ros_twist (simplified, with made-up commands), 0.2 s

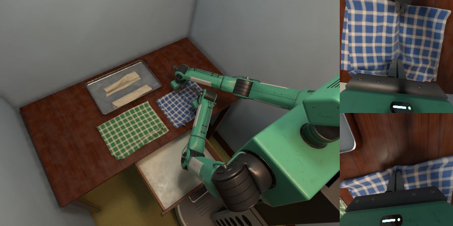R 721 -83 814, 4 0 -100, 0 -100 0, 2. L 555 -95 847, 33 -1 -94, -1 -100 1, 2. Base. Camera 118 519 1996, 36 -34 -87, -56 -82 9

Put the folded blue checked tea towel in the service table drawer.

right_twist: {linear: {x: 0.000, y: 0.000, z: 0.000}, angular: {x: 0.00, y: 0.00, z: 0.00}}
right_gripper: {position: 0.000}
left_twist: {linear: {x: 0.033, y: -0.003, z: 0.008}, angular: {x: 0.01, y: -0.40, z: 0.01}}
left_gripper: {position: 0.000}
cmd_vel: {linear: {x: 0.000, y: 0.000}, angular: {z: 0.00}}
